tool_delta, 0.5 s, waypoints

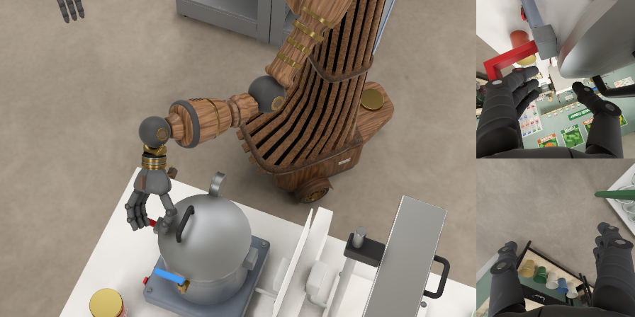R -503 1835 1540, 0 100 0, 40 0 -92, 126, tips 0 -75 145, 23 74 147, 0 74 147, -23 74 147. L -206 1791 788, -4 66 -75, 84 -39 -38, 55, tips 0 37 145, 23 -35 146, 0 -35 146, -23 -35 146. Camera 2949, 0 88 48, 100 0 0

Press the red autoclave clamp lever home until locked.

R500499500500500500500 L503457439476497513501t500500500i500500500m500500500r500500500
